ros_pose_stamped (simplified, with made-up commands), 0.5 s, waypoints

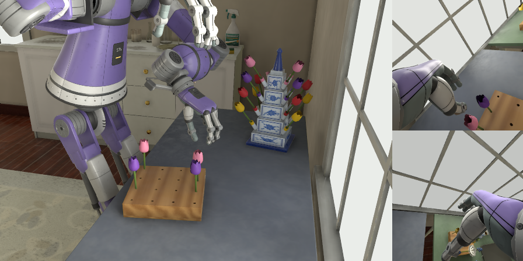R 538 -430 527, 0 0 -100, 97 -26 0, 96, tips 15 -12 123, 21 106 124, 4 106 125, -13 107 122. L 423 -129 199, 15 -3 -99, -98 14 -16, 37, tips 15 -21 124, 24 -73 126, 6 -73 126, -10 -40 66. Base. Camera 836 -944 622, -43 81 -40, 88 47 1
right_pose: {position: {x: 0.5383, y: -0.4302, z: 0.5266}, orientation: {x: 0.793, y: 0.609, z: 0.000, w: 0.003}}
right_gripper: {position: 0.0960}
right_thumb: {thumb_x: 0.0149, thumb_y: -0.0120, thumb_z: 0.1231}
right_index: {index_x: 0.0211, index_y: 0.1056, index_z: 0.1242}
right_middle: {middle_x: 0.0039, middle_y: 0.1063, middle_z: 0.1253}
right_ring: {ring_x: -0.0125, ring_y: 0.1067, ring_z: 0.1216}
left_pose: {position: {x: 0.4228, y: -0.1286, z: 0.1987}, orientation: {x: -0.651, y: 0.755, z: -0.063, w: 0.048}}
left_gripper: {position: 0.0370}
left_thumb: {thumb_x: 0.0148, thumb_y: -0.0210, thumb_z: 0.1240}
left_index: {index_x: 0.0238, index_y: -0.0730, index_z: 0.1255}
left_middle: {middle_x: 0.0064, middle_y: -0.0729, middle_z: 0.1255}
left_ring: {ring_x: -0.0099, ring_y: -0.0403, ring_z: 0.0657}
base: {forward: 0.0000, left: 0.0000, turn_left: 0.000}

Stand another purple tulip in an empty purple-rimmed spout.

right_pose: {position: {x: 0.5383, y: -0.4301, z: 0.5262}, orientation: {x: 0.793, y: 0.609, z: 0.000, w: 0.002}}
left_pose: {position: {x: 0.4165, y: -0.1559, z: 0.1698}, orientation: {x: -0.641, y: 0.763, z: -0.065, w: 0.054}}
left_gripper: {position: 0.0372}
left_thumb: {thumb_x: 0.0149, thumb_y: -0.0213, thumb_z: 0.1240}
left_index: {index_x: 0.0238, index_y: -0.0732, index_z: 0.1255}
left_middle: {middle_x: 0.0064, middle_y: -0.0734, middle_z: 0.1255}
base: {forward: 0.0000, left: -0.0001, turn_left: 0.000}
